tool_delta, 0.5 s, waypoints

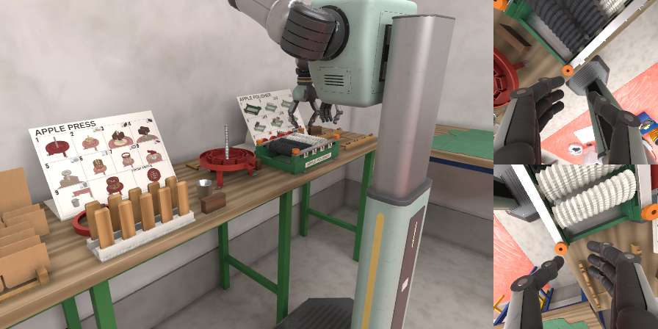R 391 327 1505, 0 100 0, -44 0 90, 37, tips 0 -28 144, 23 26 147, 0 27 147, -23 26 146. L 216 283 1248, 0 100 0, 100 0 -5, 37, tips 0 28 145, 23 -26 146, 0 -26 147, -23 -26 146. Base. Camera 499, 0 34 94, 100 1 0

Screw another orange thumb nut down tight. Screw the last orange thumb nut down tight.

done
